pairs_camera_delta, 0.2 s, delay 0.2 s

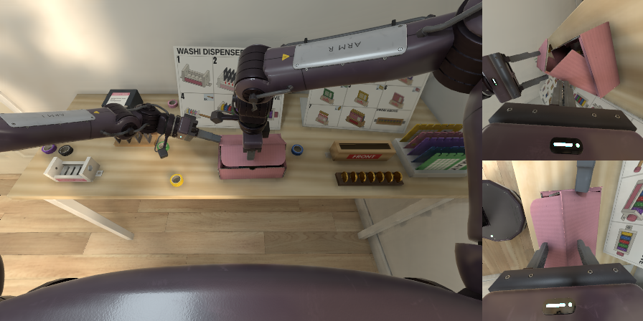R 27 -41 611, 0 41 91, -2 -91 41, 58. L -79 -70 641, 91 23 35, -37 5 93, 2. Base. Head 0 56. Camera 639, 0 -56 -83

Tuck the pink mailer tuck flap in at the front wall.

R: position x=+0 y=+0 z=+1 rotation rx=+0.2 ry=+0.0 rz=+0.1 grip=-1 | L: position x=+19 y=-62 z=+35 rotation rx=-17.6 ry=-22.9 rz=+1.1 grip=-2 | base forward=+0 left=+0 turn_left=+0.0 | head pan=+0.1 tilt=+0.0
